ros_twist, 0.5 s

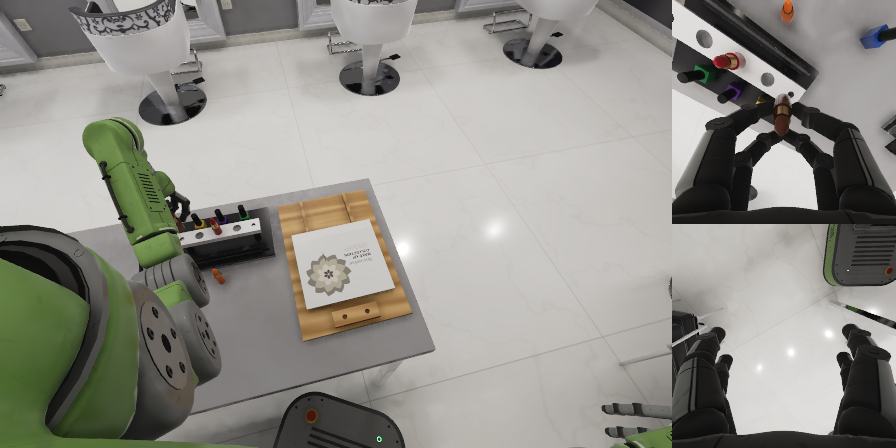R 269 -526 150, 0 0 -100, -1 100 0, 126, tips 18 -74 147, 18 74 147, -18 74 147, -18 -74 147. L 429 548 167, 0 0 -100, -88 47 0, 16, tips 18 14 146, 18 -18 146, -18 -6 147, -18 5 147. Base. Head 16 56. Camera 101 20 834, 53 16 -83, 28 -96 0

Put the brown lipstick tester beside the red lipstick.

right_twist: {linear: {x: 0.000, y: 0.000, z: 0.000}, angular: {x: 0.00, y: 0.00, z: 0.00}}
right_gripper: {position: 0.126}
right_thumb: {thumb_x: 0.000, thumb_y: 0.000, thumb_z: 0.000}
right_index: {index_x: 0.000, index_y: 0.000, index_z: 0.000}
right_middle: {middle_x: 0.000, middle_y: 0.000, middle_z: 0.000}
right_ring: {ring_x: 0.000, ring_y: 0.000, ring_z: 0.000}
left_twist: {linear: {x: 0.021, y: -0.045, z: -0.032}, angular: {x: 0.01, y: 0.01, z: 0.25}}
left_gripper: {position: 0.001}
left_thumb: {thumb_x: 0.000, thumb_y: 0.000, thumb_z: 0.000}
left_index: {index_x: 0.000, index_y: 0.000, index_z: 0.000}
left_middle: {middle_x: 0.000, middle_y: 0.000, middle_z: 0.000}
left_ring: {ring_x: 0.000, ring_y: 0.000, ring_z: 0.000}
cmd_vel: {linear: {x: 0.000, y: 0.000}, angular: {z: 0.000}}
head: {pan: 0.00, tilt: 0.00}
